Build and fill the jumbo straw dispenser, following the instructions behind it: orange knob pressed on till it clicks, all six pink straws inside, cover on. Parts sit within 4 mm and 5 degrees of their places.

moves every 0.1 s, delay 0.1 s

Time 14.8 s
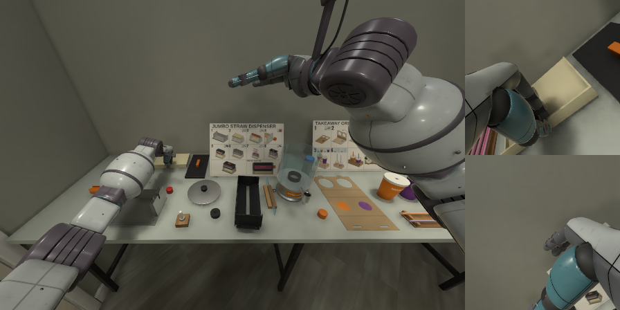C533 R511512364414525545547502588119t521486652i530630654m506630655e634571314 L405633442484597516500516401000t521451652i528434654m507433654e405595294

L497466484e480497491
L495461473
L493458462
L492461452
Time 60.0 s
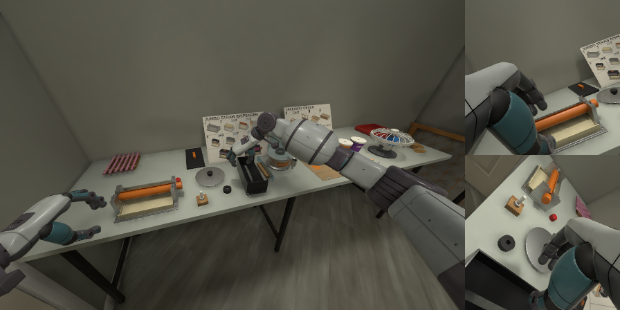C533 R513612413503595532402509484050t521523653i530593655m505593655e615577326 L405594320516582555522551417046t521476653i530409655m506409654e402651194

hold
hold
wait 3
R499500500
hold
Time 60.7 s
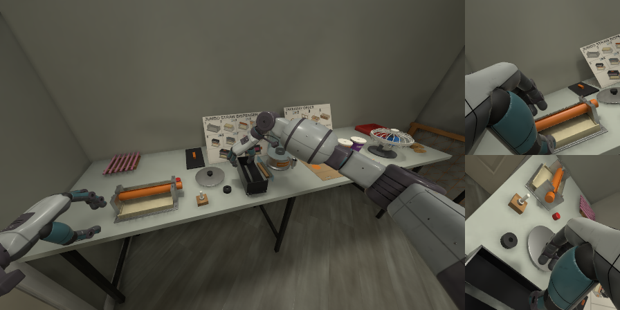C533 R514613413505595532402510484050t521523653i530593655m505593655e614577326 L405594320516582555522551417046t521476653i530409655m506409654e402651194

hold
hold
R501511500t500503500i500497500m500496500
R502521500t500507500i500493500m500493500e502505497
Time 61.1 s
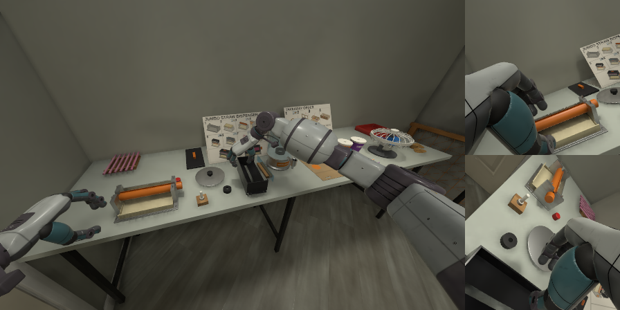C533 R514614413505594532402510484049t521523653i530592655m505592655e614577326 L405594320516582555522551417046t521476653i530409655m506409654e402651195

R502527500t500510500i500490500m500490500
R501523501t500511500i500489500m500489500
R500521500t500510500i500495500m500494500
R499516500t500502500i500495500m500495500
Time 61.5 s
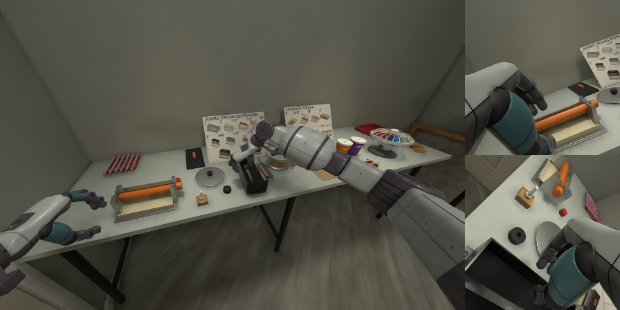C533 R514624413505595532402510484024t522536653i530581655m505580655e615581325 L405595320516582555522551417046t521476653i530409655m506409654e402651194

R500512499t500502500i500497500
R500509499m500498499
Rt501511497i500493498m501496498
Rt500501500i500499500m500499500
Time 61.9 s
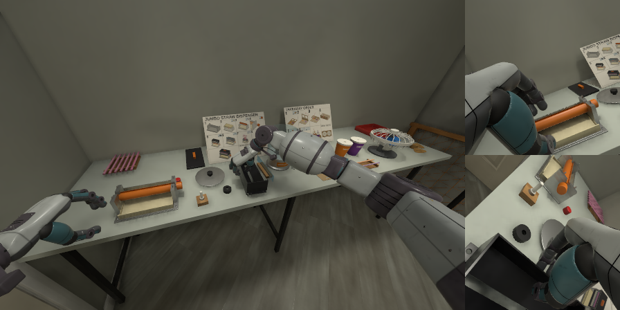C533 R514628413505595532402510484020t522537653i530577655m505577654e615582324 L405594320516582555522551417046t521476653i530409655m506409654e402651194

Rt500503499i500498499m500499500
Rt500507498i500495498m500497499
Rt500499501i500500501m500499501
Rt499499502i500500502m500497501
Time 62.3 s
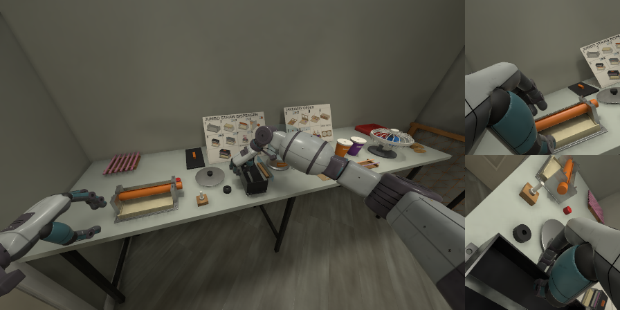C533 R514628413505595532402510484008t522545651i530572653m506575653e615582324 L405594320516582555522551417046t521476653i530409655m506409654e402651194

Rt499498502i500500502m500497501
Rt500503501i500495500m500495500
Rt500505500i500493500m500494500
Rt500505500i500494500m500494500
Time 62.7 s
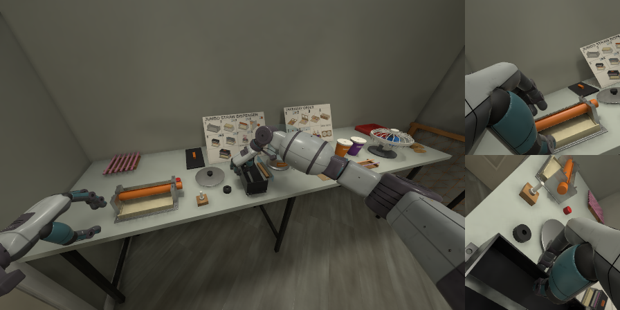C533 R514628413505595532402510484007t521544654i530571655m506571655e615582324 L405595320516582555522551417046t521476653i530409655m506409654e402651194

Rt500506500i500494500m500495500
Rt500502499i500497499m500499499
Rt502515494i499489495m501495497
R501501501t503529487i499481490m501490494
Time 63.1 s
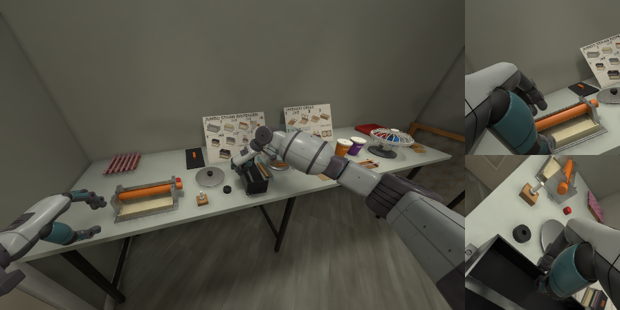C533 R514628413505595532402510484000t521547653i530566655m506567655e615583324 L405595320516582555522551417046t521476653i530409655m506409654e402651194

Rt505537482i499475488m501487493
hold
hold
R499488500
R497476500500501500500
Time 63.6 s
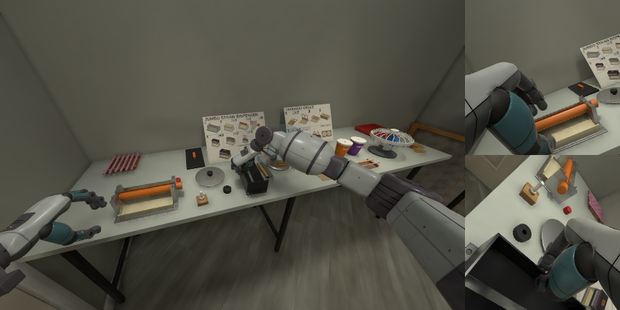C533 R514628413504595532402510484000t522549653i529565655m506566654e615582324 L405595320516582555522551417046t521476653i530409655m506409654e402651194

R489467499500503500500
R480466497500506499500e491486511
R466463497500511499500e483484515
R455461497500516499500e474485518
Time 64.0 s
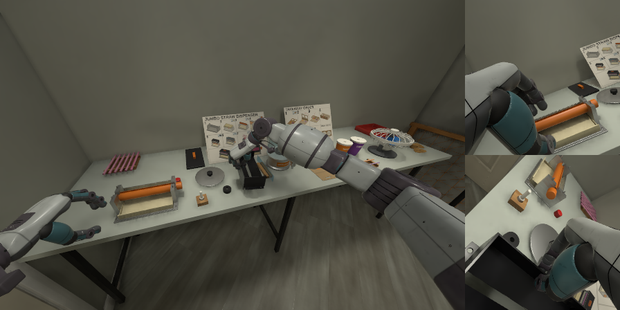C533 R510617412506595532401510489000t522548653i529566655m506566654e612578327 L405594320516582555522551417046t521476653i530409655m506409654e402651194

R445463496500518500500e465486521
R442468495501520500500e460487521
R439475495501521500500e453489521
R436482495501522500500e447491520
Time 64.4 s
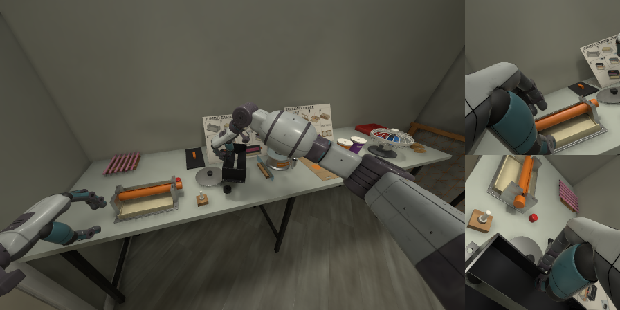C533 R486601411515595528402510518000t522548653i529566655m506566654e594572337 L405594320516582555522551417046t521476653i530409655m506409654e402651194

R434492495501523499500m500489495
R433496495501524499500
R433498494501525500500
R433499494501525500500e428493507
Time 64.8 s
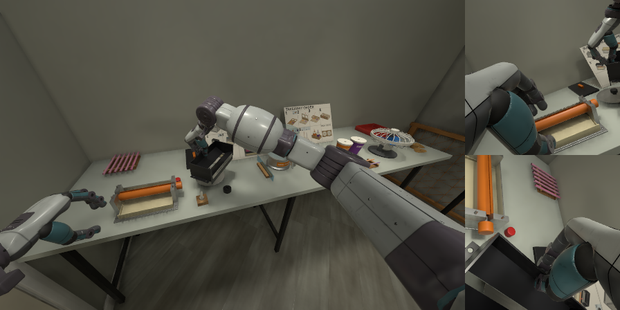C533 R463597409523595523412510546000t522548653i529566655m505565654e575570342 L405594320516582555522551417046t521476653i530409655m506409654e402651195

R434501493501525499500e423489503
R434500493501526499500e420489497
R434502491501526499500e417489491
R435503491502526499500e415488484
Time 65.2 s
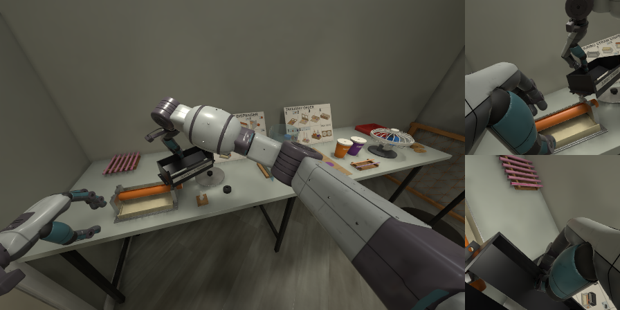C533 R432597406530595511439510578000t522548653i529566655m505565654e534565343 L405594320516582555522551417046t521476653i530409655m506409654e402651195

R438505490501524499500e418478480
R444504490501522500500e425467478
R458503493502517500500e442469479
R472502495501512500500e459479481
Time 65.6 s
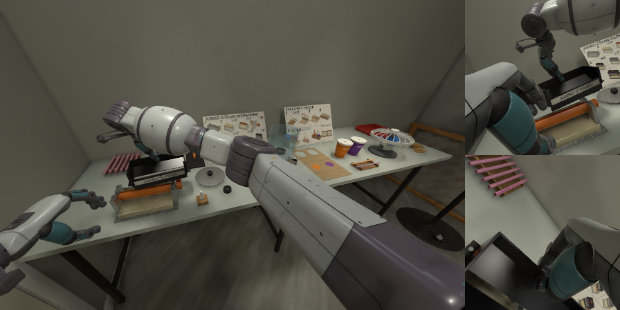C533 R410599402533595501465510593000t522548653i529566655m505565654e509557336 L405594320516582555522551417046t521476653i530409655m506409654e402651195

R488502498501506500500t504535483m502490495e480490490
R497500500e494494498
R501500501500500500500e501499500
hold
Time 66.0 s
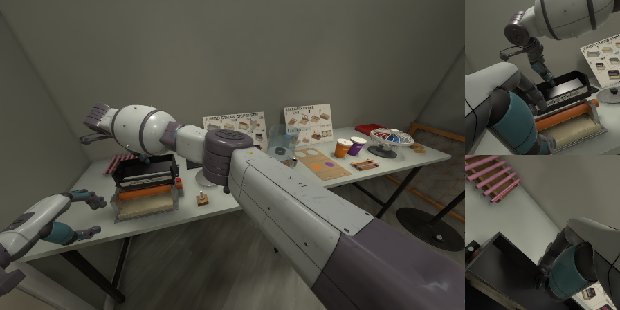C533 R402600401533594500476509597000t522548653i529566655m506565654e498551331 L405594320516582555522551417046t521476653i530409655m506409654e402651195

hold
hold
hold
R494500490497499500500e497494498
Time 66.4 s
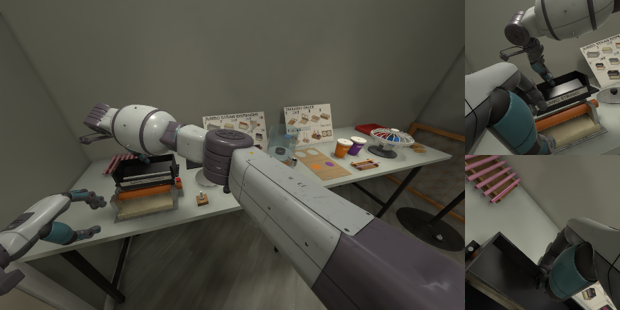C533 R402600401533595500476509597000t522548653i529566655m506565654e498551331 L405594320516582555522551417046t521476653i530409655m506409654e402651195

R488501481496497499500e493491496
R486503478496497499500e492495495
R489507483497498500500e494500497
R494511491498499500500
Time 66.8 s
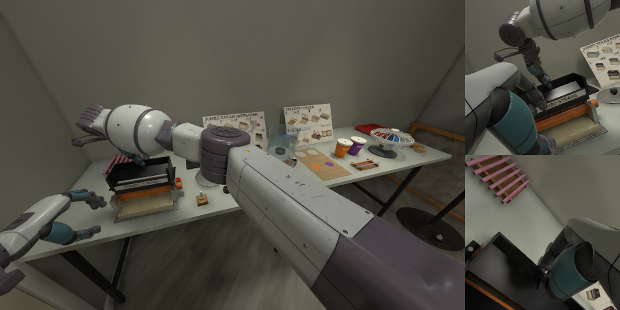C533 R399601395533594497473512596000t522548653i529566655m506565654e496550330 L405594320516582555522551417046t521476653i530409655m506409654e402651195

R498511497
R500510500
R500508500499500500500
R500507499
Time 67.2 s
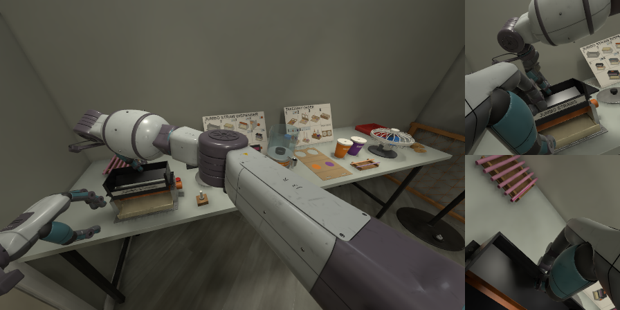C533 R397606392533594496472514595000t522548653i529566655m506565654e495552329 L405594320516582555522551417046t521476653i530409655m506409654e402651194

R500507499
hold
hold
R500499500
